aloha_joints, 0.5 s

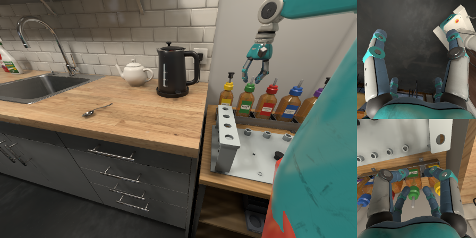R joints -24 85 19 91 87 -86 21, 278 -661 266, 1 -1 -100, 89 -46 1, 42, tips 0 -28 123, 28 0 123, 0 28 123, -28 0 123. L joints 66 59 -59 89 -95 92 -48, 507 315 291, 0 0 -100, 0 -100 0, 126, tips 0 73 123, 73 0 123, 0 -73 123, -73 0 123. Torso joints 559. Base. Head -47 33. Camera 137 -65 414, 57 -61 -54, -73 -68 0
[1.150, 1.030, -1.034, 1.552, -1.667, 1.600, -0.840, 1.00, 0.000, 0.073, 0.123, 0.073, 0.000, 0.123, 0.000, -0.073, 0.123, -0.073, 0.000, 0.123, -0.418, 1.490, 0.333, 1.596, 1.510, -1.494, 0.359, 0.33, 0.000, -0.028, 0.123, 0.028, 0.000, 0.123, 0.000, 0.028, 0.123, -0.028, 0.000, 0.123, 0.559, 0.000, 0.000, 0.000, -0.821, 0.575]

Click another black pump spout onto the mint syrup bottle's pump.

[1.147, 1.028, -1.036, 1.552, -1.670, 1.596, -0.840, 1.00, 0.000, 0.073, 0.123, 0.073, 0.000, 0.123, 0.000, -0.073, 0.123, -0.073, 0.000, 0.123, -0.714, 1.268, 0.424, 1.838, 1.336, -1.361, 0.323, 0.33, 0.000, -0.028, 0.123, 0.028, 0.000, 0.123, 0.000, 0.027, 0.123, -0.028, 0.000, 0.123, 0.561, 0.000, 0.000, 0.000, -0.821, 0.575]
